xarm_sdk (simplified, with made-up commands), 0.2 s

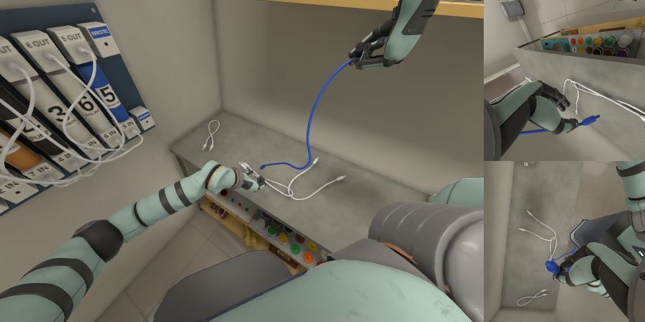R 323 -337 1394, 82 -2 -57, -57 5 -82, 0, tips 15 33 105, 16 45 106, 6 38 52. L 386 -198 1005, 67 -60 -44, 74 54 40, 25, tips 13 -20 105, 18 -58 105, 4 -59 105. Base. Head -20 48. Camera 80 -30 1492, 61 -23 -76, -34 -94 1
right.set_servo_cartesian([323.1, -337.4, 1393.7, -124.6, 1.8, -92.5])
right.set_gripper_position(0)
right.move_thumb(15.0, 33.4, 105.1)
right.move_index(16.3, 44.9, 106.2)
right.move_middle(5.6, 37.8, 52.0)
left.set_servo_cartesian([386.0, -198.5, 1004.9, 137.7, 53.5, 89.8])
left.set_gripper_position(266)
left.move_thumb(12.6, -20.5, 104.6)
left.move_index(17.7, -58.1, 104.8)
left.move_middle(3.6, -58.6, 105.1)
base.move(0.0, 0.0, 0.0)
head.move(-20.0, 47.9)

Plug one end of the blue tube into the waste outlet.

right.set_servo_cartesian([323.0, -336.6, 1394.0, -124.6, 1.7, -92.5])
right.move_thumb(14.2, 48.9, 99.0)
right.move_index(16.7, 28.8, 99.0)
right.move_middle(5.5, 37.8, 52.4)
left.set_servo_cartesian([386.7, -203.6, 1003.4, 137.7, 53.5, 90.1])
left.set_gripper_position(267)
left.move_thumb(12.4, -20.0, 103.9)
left.move_index(17.8, -58.4, 104.4)
base.move(0.1, 0.1, 0.0)
